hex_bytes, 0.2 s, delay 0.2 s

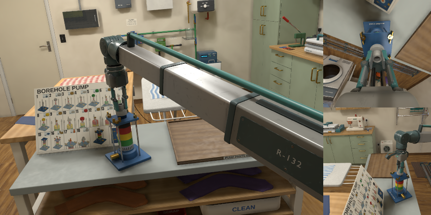R -186 350 1001, 0 100 1, 85 0 53, 22. Camera 581, -3 35 94, 100 8 0

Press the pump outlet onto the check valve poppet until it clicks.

7F97FF824800800800D54
